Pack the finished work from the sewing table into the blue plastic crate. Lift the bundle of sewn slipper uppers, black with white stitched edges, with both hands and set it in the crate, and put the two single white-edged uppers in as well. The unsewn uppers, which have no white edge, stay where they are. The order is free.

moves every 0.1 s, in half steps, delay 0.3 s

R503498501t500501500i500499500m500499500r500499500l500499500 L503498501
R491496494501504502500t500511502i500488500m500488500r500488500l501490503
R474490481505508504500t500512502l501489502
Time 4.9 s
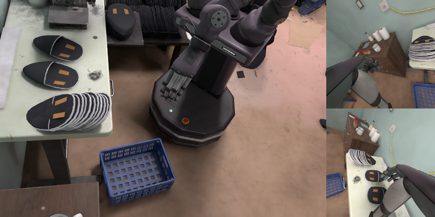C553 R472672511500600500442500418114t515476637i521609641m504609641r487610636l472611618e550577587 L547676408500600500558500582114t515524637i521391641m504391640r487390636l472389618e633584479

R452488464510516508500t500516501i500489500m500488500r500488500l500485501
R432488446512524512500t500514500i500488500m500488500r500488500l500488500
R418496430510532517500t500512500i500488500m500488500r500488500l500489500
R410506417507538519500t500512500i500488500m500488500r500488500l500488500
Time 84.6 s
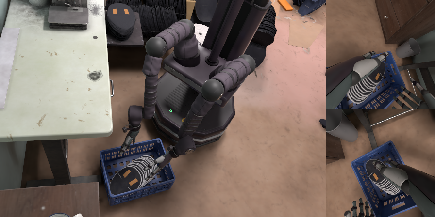C553 R530852427549554431448581526055t577599597i536662605m506676610r475665605l447637592e535719500 L544854426419543539504437578053t577400597i536337605m506328616r475338610l447362592e601727451

done
